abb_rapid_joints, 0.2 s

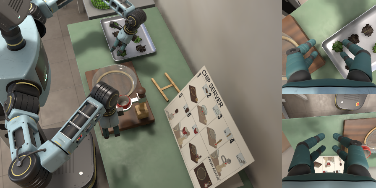R joints 142 77 -122 125 -70 99 130, 362 -300 200, 0 1 -100, -12 99 1, 18, tips 19 -17 131, 19 17 131, -19 17 131, -19 -17 131. L joints 106 38 -113 90 -67 100 113, 432 220 96, -39 18 -90, 42 91 -1, 64, tips 19 40 131, 19 -40 131, -19 -40 131, -19 40 130. Torso joints 668. Base. Camera 394 -864 1200, 8 58 -81, 99 -13 1
T_ROB_R: MoveAbsJ [141.8,77.3,-122.1,125.2,-70.5,99.1,129.7], vmax, fine, tool0;
T_ROB_R: g_MoveTo 18.3;
T_ROB_R: Set_thumb [18.9,-17.4,130.6];
T_ROB_R: Set_index [18.6,17.2,131.2];
T_ROB_R: Set_middle [-18.6,16.9,130.9];
T_ROB_R: Set_ring [-18.6,-17.0,130.7];
T_ROB_L: MoveAbsJ [105.9,37.8,-113.4,89.8,-67.0,100.2,112.8], vmax, fine, tool0;
T_ROB_L: g_MoveTo 64.3;
T_ROB_L: Set_thumb [18.6,40.3,130.7];
T_ROB_L: Set_index [18.6,-40.2,130.7];
T_ROB_L: Set_middle [-18.6,-40.0,130.8];
T_ROB_L: Set_ring [-18.6,39.9,130.5];
Set_torso [667.9];
Set_base [0.0,0.0,0.0];

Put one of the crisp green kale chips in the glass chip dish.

T_ROB_R: MoveAbsJ [141.9,77.4,-122.1,125.2,-70.5,99.2,129.7], vmax, fine, tool0;
T_ROB_R: Set_thumb [18.9,-17.7,130.5];
T_ROB_R: Set_middle [-18.6,16.6,130.6];
T_ROB_R: Set_ring [-18.6,-16.4,130.8];
T_ROB_L: MoveAbsJ [104.3,40.6,-117.5,87.8,-69.4,99.3,106.8], vmax, fine, tool0;
T_ROB_L: g_MoveTo 64.8;
T_ROB_L: Set_thumb [18.6,39.7,130.9];
T_ROB_L: Set_index [18.6,-40.6,130.8];
T_ROB_L: Set_middle [-18.6,-40.3,130.8];
T_ROB_L: Set_ring [-18.6,40.2,130.5];
Set_base [0.0,0.1,0.0];
